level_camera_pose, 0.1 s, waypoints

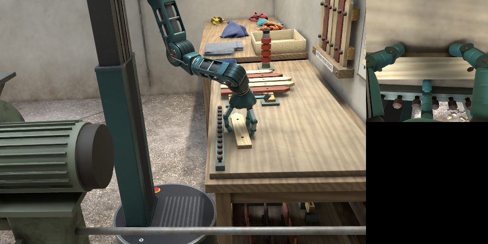R 180 599 1216, -1 100 0, -53 0 -85, 81, tips 0 -49 153, 42 24 153, -42 24 153. Base. Camera 1401, -4 42 91, 100 9 0
R545650554499600500447500415081t500500500i500500500m500500500 B500500500

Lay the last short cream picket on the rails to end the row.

R545650554500600501447500415078t500503500i498499500m502499500
